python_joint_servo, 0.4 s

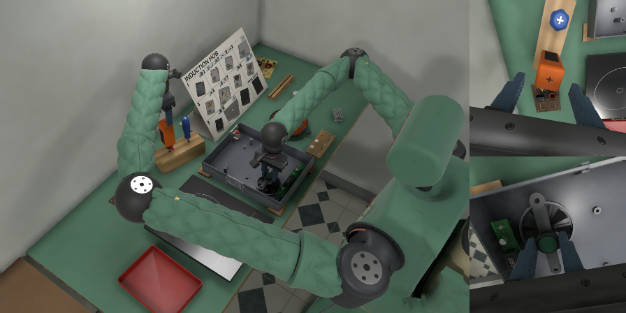R joints 85 39 -91 132 -96 89 -3, 535 -50 73, 0 0 -100, 99 11 0, 31. L joints 106 28 -100 81 -76 90 -50, 898 100 252, 0 0 -100, -98 21 0, 64. Torso joints 583. Base. Camera 1 787 1289, 42 -51 -75, -76 -64 0
right.servo_j([1.486, 0.673, -1.589, 2.298, -1.678, 1.561, -0.054])
right.gripper.move(0.031)
left.servo_j([1.849, 0.497, -1.746, 1.417, -1.328, 1.564, -0.880])
left.gripper.move(0.064)
torso.move(0.583)
base.move(0.000, 0.000, 0.000)

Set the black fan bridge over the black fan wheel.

right.servo_j([1.478, 0.673, -1.594, 2.296, -1.692, 1.557, -0.055])
right.gripper.move(0.021)
left.servo_j([1.848, 0.496, -1.747, 1.416, -1.328, 1.564, -0.881])
